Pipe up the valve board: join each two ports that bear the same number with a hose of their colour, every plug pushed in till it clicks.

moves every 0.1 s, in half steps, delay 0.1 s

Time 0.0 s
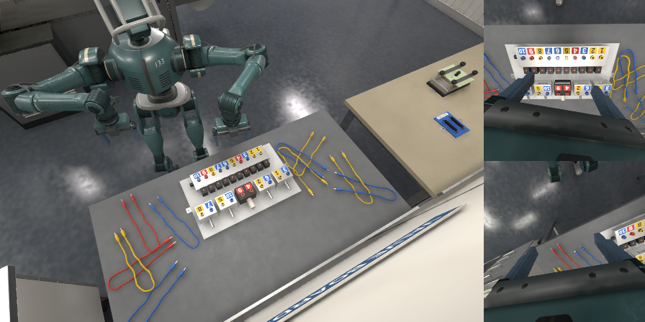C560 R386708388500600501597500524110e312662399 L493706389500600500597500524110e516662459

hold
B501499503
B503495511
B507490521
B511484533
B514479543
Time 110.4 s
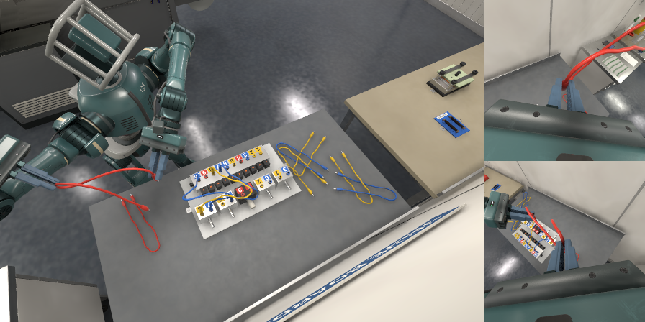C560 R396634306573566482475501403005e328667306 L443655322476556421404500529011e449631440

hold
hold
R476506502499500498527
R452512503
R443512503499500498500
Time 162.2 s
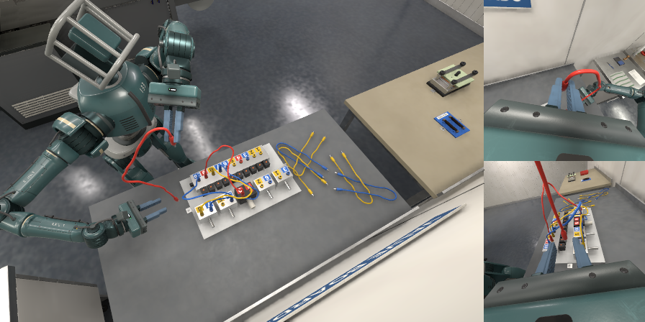C560 R434713324575534557560500420032e318689306 L461623331493556418400500509011e445628440

hold
hold
hold
R515506510
R527512522
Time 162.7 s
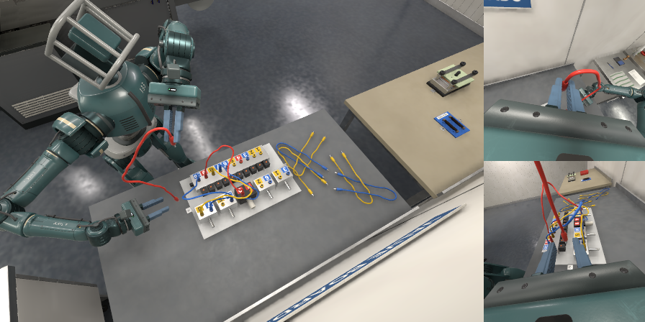C560 R436714325575534556560499420032e321688305 L461623331493556417400500509011e445628440

R536516529
R535516527
R527512522502500499500
R519508515
hold
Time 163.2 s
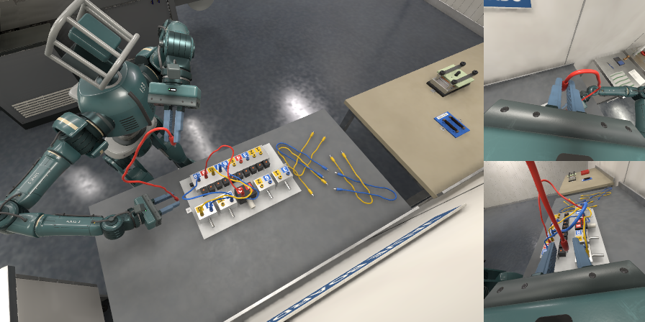C560 R443717331575533557560500420032e327685303 L461623331493556417400500509011e445628440

hold
R500500500
hold
R500500500500500500468
hold
hold
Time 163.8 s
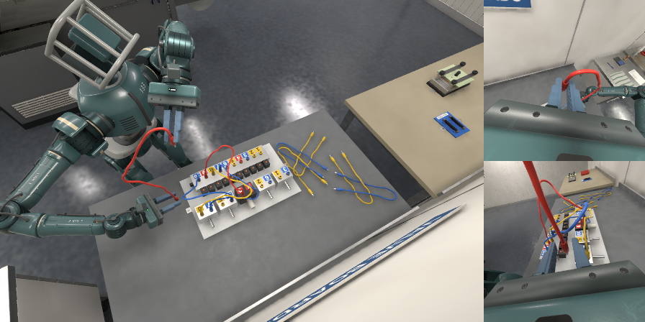C560 R444717332575533557560500420020e329684302 L461623331493556417400500509011e445628440

hold
hold
hold
R501498502499500503500 L503502501
R507492501495502507500 L517518507500498500500
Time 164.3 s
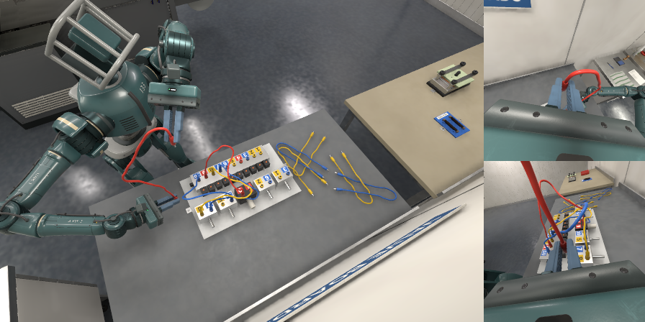C560 R444717332575533557560500420011e329684302 L461623331493556417400500509011e445628440

R513484500490504515500 L535538515500494500500
R523474497483508523500e527470495 L560562527500490500500
R531466495479512529500e539458493 L577578534500488500500e541500560
R534460491482520530500 L583588537501488502500e542506557
R535456488485528526500 L586590538501488502500
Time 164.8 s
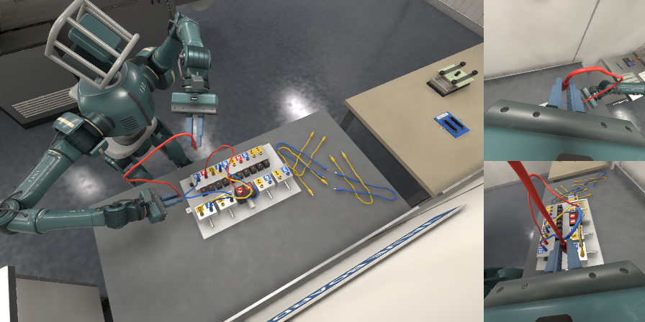C560 R449711331571553546555500416011e334678301 L474637337499556417400500502011e452628450

R535456488490536519500e536450504 L583592537500486500500
R536454487494544514500e534458504 L583590537500486500500
R536454487498554505500e530456509 L583590537502486499500
R538452486501564497500e528444514 L583588537502488499500
R534456487502566490500e531458511 L574582533500488500500
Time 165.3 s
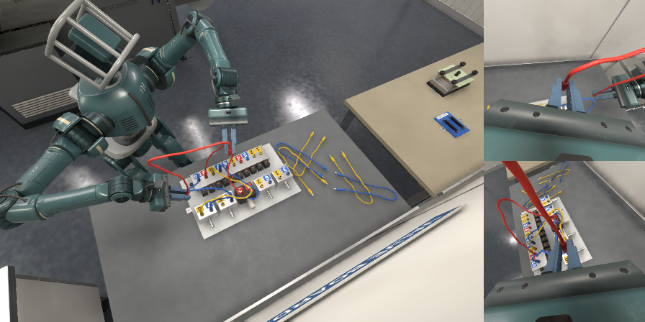C560 R459699328575565515520499402011e344665302 L496662347508556418401499490011e463633461

R530456484501564486500e541478505 L565574529500490500500
R528460480500568482500e556488502 L558576524500490500500
R529454478495578478500e580470514 L554592521502492499500
R526454481492576477500 L547608520500492500500
R518460488494560480500 L534618516
